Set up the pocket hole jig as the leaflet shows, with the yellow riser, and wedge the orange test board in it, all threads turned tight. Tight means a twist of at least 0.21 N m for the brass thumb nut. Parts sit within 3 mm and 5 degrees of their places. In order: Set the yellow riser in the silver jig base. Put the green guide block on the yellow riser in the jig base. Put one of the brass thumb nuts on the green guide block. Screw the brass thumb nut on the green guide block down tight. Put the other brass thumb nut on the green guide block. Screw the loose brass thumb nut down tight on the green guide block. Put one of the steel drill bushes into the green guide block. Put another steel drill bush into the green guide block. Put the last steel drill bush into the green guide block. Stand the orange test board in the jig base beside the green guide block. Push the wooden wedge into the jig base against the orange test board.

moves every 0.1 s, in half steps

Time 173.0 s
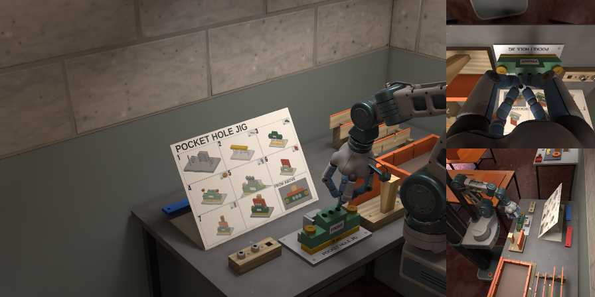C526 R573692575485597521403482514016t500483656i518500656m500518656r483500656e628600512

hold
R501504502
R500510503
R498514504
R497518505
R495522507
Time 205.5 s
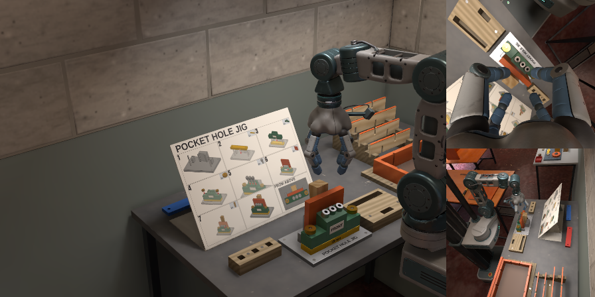C526 R564671578503600493420498440062t500460657i540500657m500541657r460500657e611597531

hold
hold
hold
hold
hold
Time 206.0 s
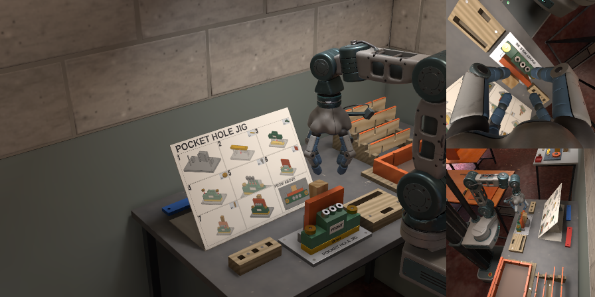C526 R564671578504600493420498440062t500460657i540500657m500541657r460500657e611597531

hold
hold
hold
hold
hold
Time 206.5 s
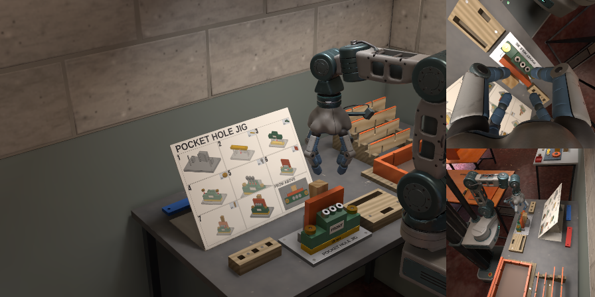C526 R564671578504600493420498440062t500460657i540500657m500541657r460500657e611597531

done
